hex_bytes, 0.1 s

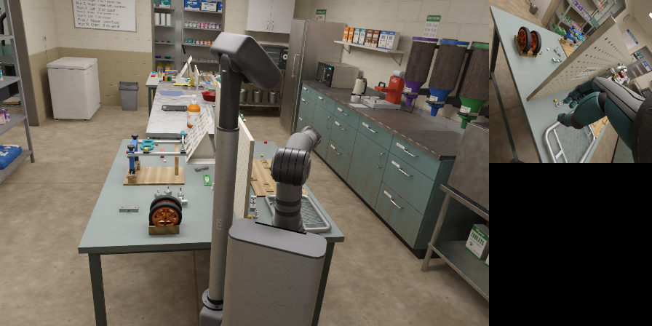R 166 536 1168, 0 100 0, -62 0 79, 22, tips 13 22 104, 17 56 105, 3 57 105. Base. Camera 831, 3 38 92, 100 -8 0

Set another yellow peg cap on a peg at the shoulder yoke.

7FE7FC7FF800800800B9F8008008008008008008008008008437C5819
